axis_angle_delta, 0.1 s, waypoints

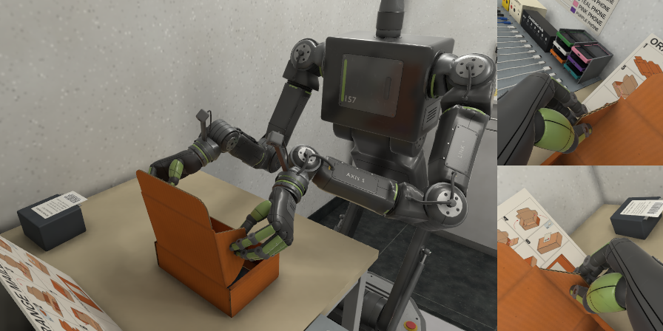R 642 -200 967, 75 46 -48, 51 -86 -3, 0, tips 16 44 123, 22 56 126, 5 57 123, -12 56 121, -27 55 110. L 641 40 965, 77 -42 -47, -46 -89 3, 0, tips 16 -38 123, 22 -51 125, 2 -49 125, -12 -48 121, -27 -49 109. Base. Camera 1034 438 1402, -66 -61 -44, -67 74 -2

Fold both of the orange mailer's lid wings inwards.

right position: 0.1 0.4 -0.1; rotation: 0.14 0.13 0.98 1.2; gripper: 0.0; thumb: 0.4 2.7 -1.5; index: -0.3 -2.3 -1.1; middle: 0.0 -0.4 -0.2; ring: 0.1 -0.4 -0.2; little: 0.0 0.0 0.0
left position: 0.0 -0.5 0.0; rotation: -0.14 0.05 -0.99 1.4; thumb: 0.3 -3.0 -1.5; index: -0.2 1.8 -0.9; middle: 0.3 1.0 -0.6; ring: 0.0 0.3 -0.2; little: 0.0 0.0 0.0
base: 0.0 0.0 0.0
